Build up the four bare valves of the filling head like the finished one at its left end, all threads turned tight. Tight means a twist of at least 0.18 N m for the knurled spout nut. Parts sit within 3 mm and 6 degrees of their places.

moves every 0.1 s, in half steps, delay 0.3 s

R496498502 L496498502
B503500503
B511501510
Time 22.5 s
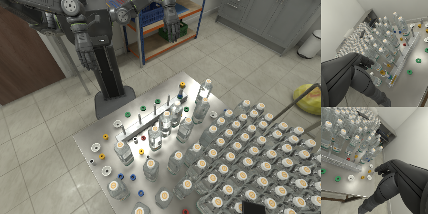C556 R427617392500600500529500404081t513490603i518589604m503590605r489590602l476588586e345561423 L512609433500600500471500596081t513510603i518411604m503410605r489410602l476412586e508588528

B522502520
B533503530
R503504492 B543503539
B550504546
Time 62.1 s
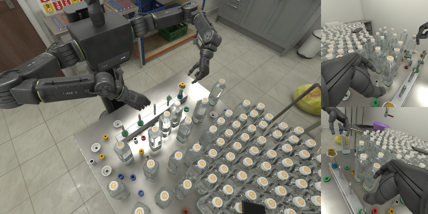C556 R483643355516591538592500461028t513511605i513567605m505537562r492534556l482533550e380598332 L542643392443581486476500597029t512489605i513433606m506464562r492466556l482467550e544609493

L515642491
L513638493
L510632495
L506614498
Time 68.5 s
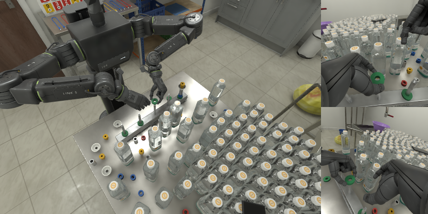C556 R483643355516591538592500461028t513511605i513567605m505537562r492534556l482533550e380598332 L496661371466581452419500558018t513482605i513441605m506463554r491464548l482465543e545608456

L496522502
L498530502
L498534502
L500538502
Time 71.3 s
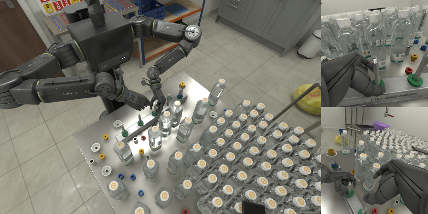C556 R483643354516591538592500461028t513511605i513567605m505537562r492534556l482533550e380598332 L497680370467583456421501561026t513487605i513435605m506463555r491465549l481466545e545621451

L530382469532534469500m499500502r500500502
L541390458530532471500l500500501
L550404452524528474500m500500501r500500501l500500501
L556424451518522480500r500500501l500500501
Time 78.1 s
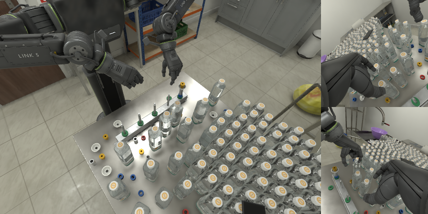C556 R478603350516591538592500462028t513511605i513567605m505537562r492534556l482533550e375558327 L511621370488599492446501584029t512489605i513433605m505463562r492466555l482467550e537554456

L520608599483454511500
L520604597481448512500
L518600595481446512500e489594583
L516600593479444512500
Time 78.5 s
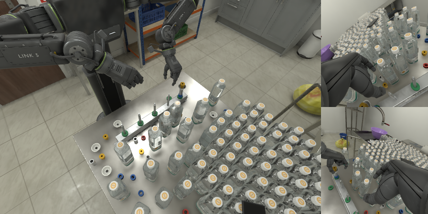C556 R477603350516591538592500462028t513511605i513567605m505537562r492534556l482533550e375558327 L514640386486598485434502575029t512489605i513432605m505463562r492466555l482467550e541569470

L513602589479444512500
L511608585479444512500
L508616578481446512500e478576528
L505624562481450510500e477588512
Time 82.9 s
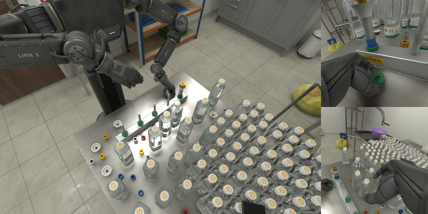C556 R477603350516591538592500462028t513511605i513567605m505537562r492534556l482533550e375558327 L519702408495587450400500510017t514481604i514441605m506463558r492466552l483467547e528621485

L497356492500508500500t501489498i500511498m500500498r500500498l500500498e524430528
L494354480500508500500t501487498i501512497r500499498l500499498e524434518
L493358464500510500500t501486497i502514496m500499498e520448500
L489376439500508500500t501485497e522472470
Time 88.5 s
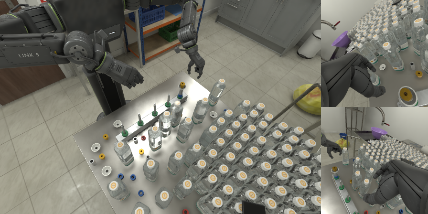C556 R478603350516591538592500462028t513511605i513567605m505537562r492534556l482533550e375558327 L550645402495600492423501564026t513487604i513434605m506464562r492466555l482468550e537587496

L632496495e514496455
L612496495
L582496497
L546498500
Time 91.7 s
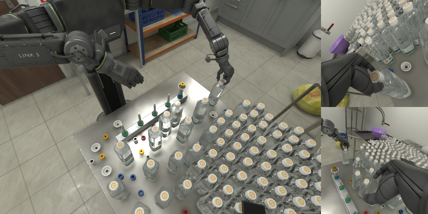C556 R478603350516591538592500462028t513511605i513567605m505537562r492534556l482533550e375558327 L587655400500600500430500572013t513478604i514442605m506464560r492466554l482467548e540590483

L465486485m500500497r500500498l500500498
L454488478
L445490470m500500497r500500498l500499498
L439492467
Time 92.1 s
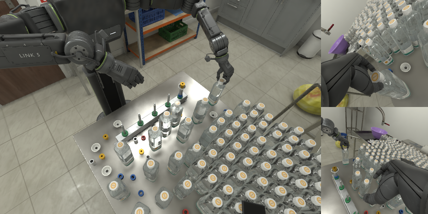C556 R478603350515591538592500462028t513511605i513567605m505537562r492534556l482533550e375558327 L586654400500600500430500572013t513479604i514442605m506464557r492466551l482467546e540590483

L435494465
L437494469t504470487m500499499r500499498l500499499
L442494473
L452494476
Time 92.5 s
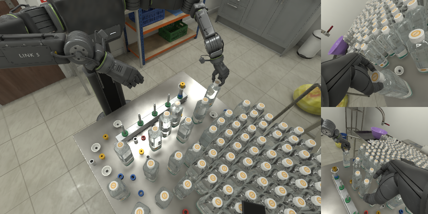C556 R478603350516591538592500462028t513511605i513567605m505537562r492534556l482533550e375558327 L577653395500600500430500572013t513479604i514442605m506464554r492466549l482466544e540590483

L462496481
L475496488e503498484
L486500495m500499499r500499499e501498492
L492502499e501498492
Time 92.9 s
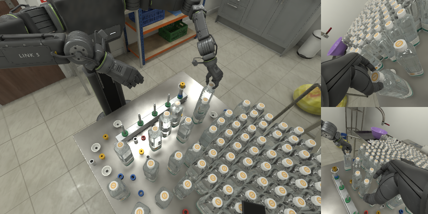C556 R478603350516591538592500462028t513511605i513567605m505537562r492534556l482533550e375558327 L569652390500600500430500572013t513478604i514442605m506463553r492465547l482465543e540591480

L494506500e501500492
L496506502
L496506502
hold
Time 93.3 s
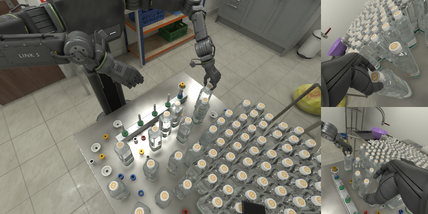C556 R478603350516591538592500462028t513511605i513567605m505537562r492534556l482533550e375558327 L567653389500600500430500572014t513478604i514442605m506462552r492464547l482465543e541591479

L496500500
Lt505470487r499499500
L498498500
hold
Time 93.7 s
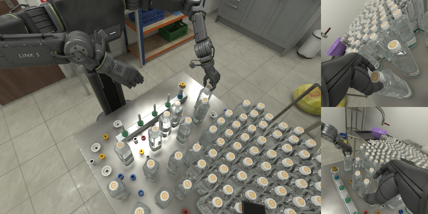C556 R478603350516591538592500462028t513511605i513567605m505537562r492534556l482533550e375558327 L566655389500600500430500572014t513478604i514442605m506462552r492464547l482465543e541591479

hold
hold
L498496500
hold
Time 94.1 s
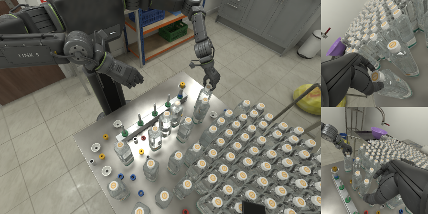C556 R478603350516591538592500462028t513511605i513567605m505537562r492534556l482533550e375558327 L566655389500600500430500572014t514478604i514442605m506462552r491464547l482465543e541591479

hold
hold
L496498502t502481494i501519494
Lt500497499i500503499
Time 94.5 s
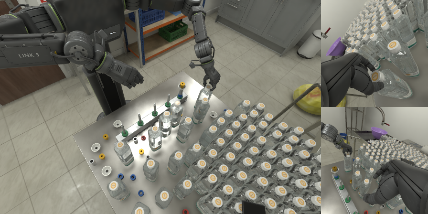C556 R478603350516591538592500462028t513511605i513567605m505537562r492534556l482533550e375558327 L566655389500600500430500572014t515478604i514442605m506462552r491464547l482465543e541591479

Lt500501500i500499500
Lt500501500i501498500
Lt500501500i501498500
Lt500502500i501498500
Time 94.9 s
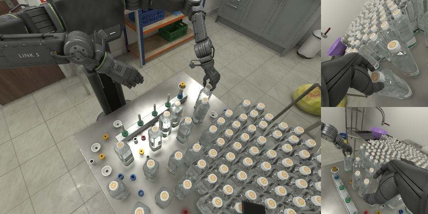C556 R478603350516591538592500462028t513511605i513567605m505537562r492534556l482533550e375558327 L566655389500600500430500572015t515479604i513442605m506462552r491464547l482465543e541591479

Lt499508499i500494500m500501503r500501502l500500501
Lt498508499i499495500m500501505r500502503l501502502
Lt498506500r500502506l500501504
Lt499501500i499499500m500500505r500500504l500501503
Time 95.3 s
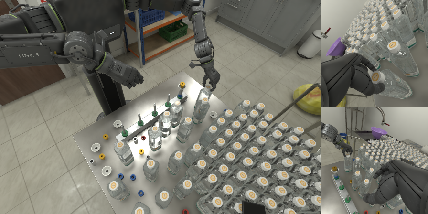C556 R478603350516591538592500462028t513511605i513567605m505537562r492534556l482533550e375558327 L566655389500600500430500572020t515483604i515439605m506462552r491464547l482465543e541591479

L498488502i499500500m500500505r500500502l500500502
L500458502t500498500r500500502l501500501
L504422504m500500503l501500501
L509384509l500500501
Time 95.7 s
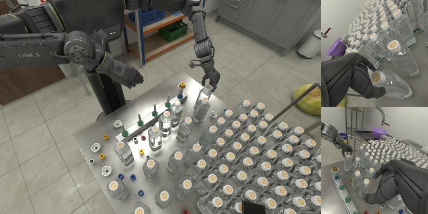C556 R478603350516591538592500462028t513511605i513567605m505537562r492534556l482533550e375558327 L566655389500600500430500572028t513489604i513434605m506463558r491465552l481467547e541591479

L513360513r500500502l500500501
L513346515l500500501
L515342517l500500501e501452512
L515344517e498450504
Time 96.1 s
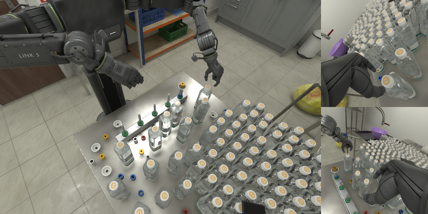C556 R478603350516591538592500462028t513511605i513567605m505537562r492534556l482533550e375558327 L568642390500600500430500572026t513487604i513434605m506463562r491466554l482467548e541588481

L515354517l501500501
L513376513
L509404509
L504442506
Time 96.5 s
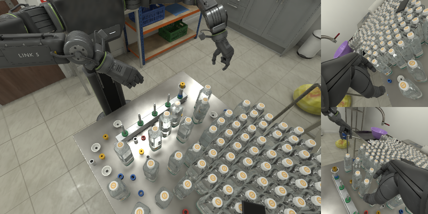C556 R478603350516591538592500462028t513511605i513567605m505537562r492534556l482533550e375558327 L570620392500600500430500572026t513487604i513434605m506463562r491466555l482467549e541581483

L500472504
hold
hold
hold
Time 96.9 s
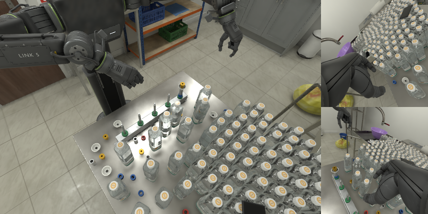C556 R478603350516591538592500462028t513511605i513567605m505537562r492534556l482533550e375558327 L572603393500600500430500572026t513487604i513434605m506463562r491466555l482467550e541576483

R496502502 L496500500
R496508500e502512500 L496508500e500508498
R498522500e502524500 L496522500e500522498
R498536500e502540500 L498536502e500538498
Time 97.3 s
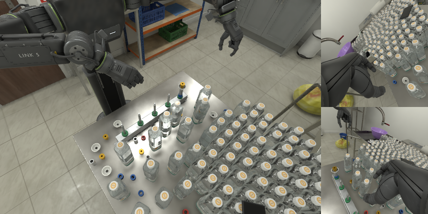C556 R478603350516591538592500462028t513511605i513567605m505537562r492534556l482533550e375558327 L572602394500600500430500572026t513487604i513434605m506463562r491466555l482467550e541575483

R498552502e504552500 L498550502e500552498
R498564502e502562498 L498564502e500560498
R498570502e504566498 L498570500e500564498
R496568500e502566498 L498568500e500564498
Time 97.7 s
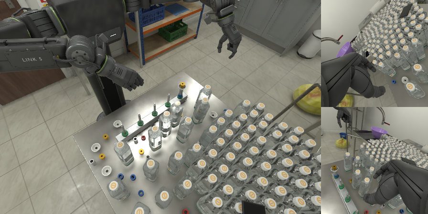C556 R478607350516591538592500462028t513511605i513567605m505537562r492534556l482533550e375561327 L572606394500600500430500572026t513487604i513434605m506463562r491466555l482467550e541578483

R496564500e502562498 L496562500e502562498
R496556500e502556500 L496554502e500556498
R498552502e502556500 L496552502e500556496
R498554502e502558500 L498554502e500558496
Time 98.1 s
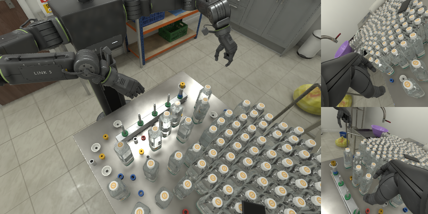C556 R478618350516591538592500462028t513511605i513567605m505537562r492534556l482533550e375571327 L572617394500600500430500572026t513487604i513434605m506463562r491466555l482467550e541588483

R498558502e502560500 L498558500e502560496
R498560500e502560500 L498558500e502560496
R496558500e502560500 L498556500e502560496
R496554500e502558500 L496554500e500558496
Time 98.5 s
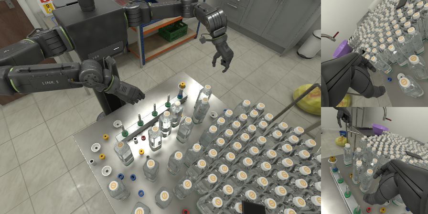C556 R478628350516591538592500462028t513511605i513567605m505537562r492534556l482533550e375580327 L572627394500600500430500572026t513487604i513434605m506463562r491466555l482467550e541597483

R496554502e502558500 L496552502e500556496
R498548502e502556500 L496548502e500556496
R498538500e502548500 L498538502e502548496
R498522500e502532500 L498522500e501532494
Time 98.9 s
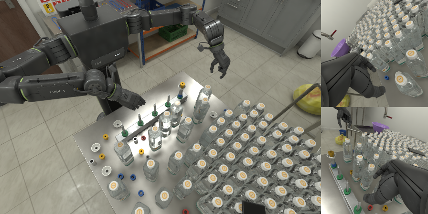C556 R478637350516591538592500462028t513511605i513567605m505537562r492534556l482533550e375590327 L572636394500600500430500572026t513487604i513434605m506463562r491466555l482467550e541607483

hold
hold
hold
hold
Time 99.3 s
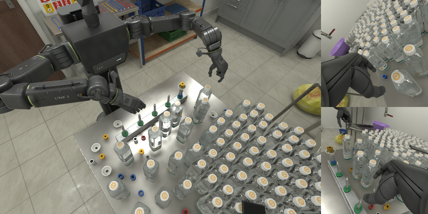C556 R478643350516591538592500462028t513511605i513567605m505537562r492534556l482533550e375598327 L572642394500600500430500572026t513487604i513434605m506463562r491466555l482467550e541615483

L516526497496496502500t500499500i500501500
L536552493492492505500t500497500i500503500
L557582489487486509500t500489499i501511499m500500498r500500498l500500499
L571598486481482514500t499498500i500502500m500501500r500501500l500501500
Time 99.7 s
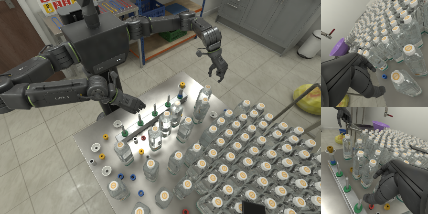C556 R477643350516591538592500462028t513511605i513567605m505537562r492534556l482533550e375598327 L572642394500600500430500572026t513487604i513434605m506463562r491466555l482467550e541616483

L579608485475476516500t500490499i501509499m500501499r500500499l500500499
L581614485473474518500t499504501i499495501m500500501r500500501l500500501
L581614485471472518500t500504501
L581614485471470518500
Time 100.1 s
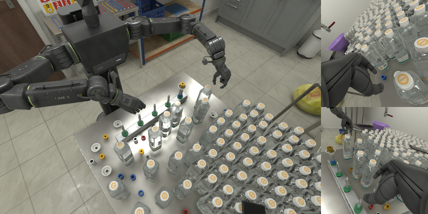C556 R478643350516591538592500462028t513511605i513567605m505537562r492534556l482533550e375598327 L581655391494600493425500566017t513481604i513441605m506463562r491466555l482467549e541619481

L581614485473472516500e499548446
L577610486475474514500
L567596486481480510500
L555578489485484507500
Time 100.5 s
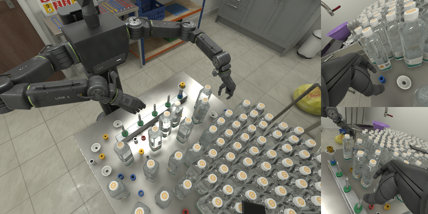C556 R478643350516591538592500462028t513511605i513567605m505537562r492534556l482533550e375598327 L594673388485596476416500554022t513484605i513437606m506463562r491466556l482467550e542627477

L534550493
L516526497
hold
hold
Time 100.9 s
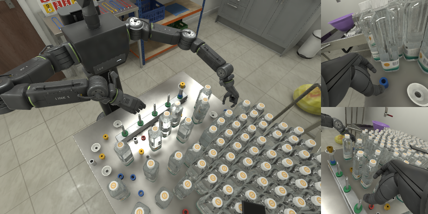C556 R478643350516591538592500462028t513511605i513567605m505537562r492534556l482533550e375599327 L604687385482592465411499545022t513485605i512437606m506463562r491466556l482467550e541635466

hold
hold
hold
hold
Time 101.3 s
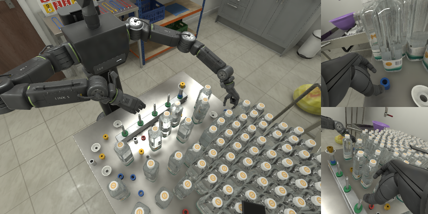C556 R477643350516591538592500462028t513511605i513567605m505537562r492534556l482533550e375599327 L607691385482591463410500543022t513485605i512437606m506463562r491466556l482467550e540637463

L498494500
hold
hold
hold
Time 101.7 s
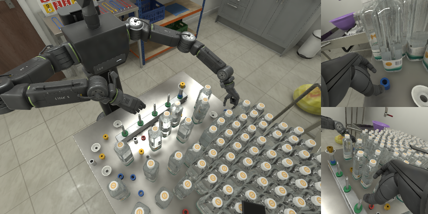C556 R478643350516591538592500462028t513511605i513567605m505537562r492534556l482533550e375599327 L607691385482591463410500543022t513485605i512437606m506463562r491466556l482467550e540637463

hold
L494516497
L491532493
L489546489
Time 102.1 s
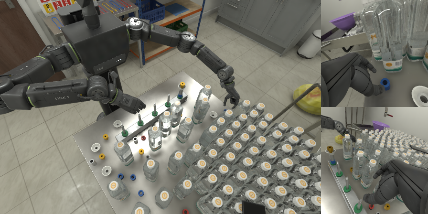C556 R478643350516591538592500462028t513511605i513567605m505537562r492534556l482533550e375599327 L607691385482591463410500543022t513485605i512437606m506463562r491466556l482467550e540637463

L489546489
L491538491
L491530493t500495500i500504500
L494518497t500493500i500506500
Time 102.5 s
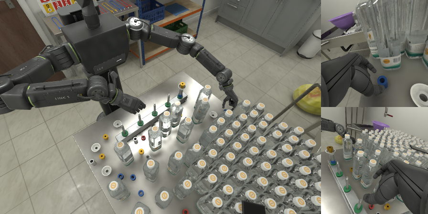C556 R478643350516591538592500462028t513511605i513567605m505537562r492534556l482533550e375599327 L606696383482591463410500543022t513485605i512437606m506463562r491466556l482467550e540639461

L494510499i500507500
Lt500494500i500507500
L496500500t500495500i501507500
Lt500499499i501503499
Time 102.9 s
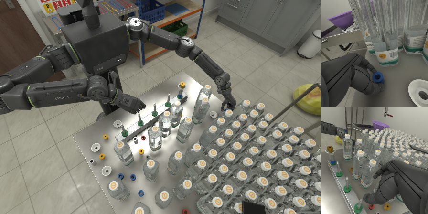C556 R478643350516591538592500462028t513511605i513567605m505537562r492534556l482533550e375599327 L605701382482591463410500543016t513480605i513441606m506463562r491466556l482467550e539642458

Lt500493498i501508498m500500499r500500499l500500499
Lt501487496i502513496m500500497r500500497l501500498
Lt501484495i502515495
L498478500m500500497l501500498
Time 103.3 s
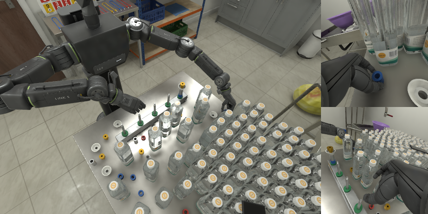C556 R477643350516591538592500462028t513511605i513567605m505537562r492534556l482533550e375599327 L605701382482591463410500543012t513478605i513444606m506463562r491466556l482467550e539642458

L498446500i502515495m500500497r500500498l501500498
L498404500500502498500r500500498
L496368502500506500500t502485496m500500497r500500498l500500498e516438529
L496348502500514500500e514432521
